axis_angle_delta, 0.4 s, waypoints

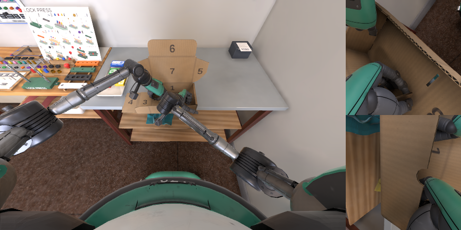R 457 -95 840, 7 -78 -62, 92 29 -27, 52, tips 15 3 125, 18 96 125, 6 43 74, -9 40 65, -21 39 59. L 538 103 818, 29 27 -92, 4 95 29, 14, tips 17 -39 124, 22 -53 119, 5 -82 119, -12 -89 121, -27 -91 109. Base. Head 0 52. Camera 111 0 1306, 54 0 -84, 0 -100 0

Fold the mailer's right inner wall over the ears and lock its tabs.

right position: 0.4 0.0 -0.2; rotation: 0.00 1.00 -0.03 0.5; gripper: 4.7; thumb: 0.0 0.0 0.0; index: -0.5 -1.1 0.1; middle: 0.0 0.0 0.0; ring: 0.0 0.0 0.0; little: 0.0 0.0 0.0
left position: 0.4 0.0 -0.3; rotation: 0.01 1.00 0.01 0.5; gripper: 0.0; thumb: -0.2 -1.8 -0.7; index: -0.1 1.1 -0.6; middle: -0.1 -0.5 0.4; ring: 0.0 -0.3 0.1; little: 0.0 -0.1 0.0
base: 0.0 0.0 0.0
head: -0.1 -0.1
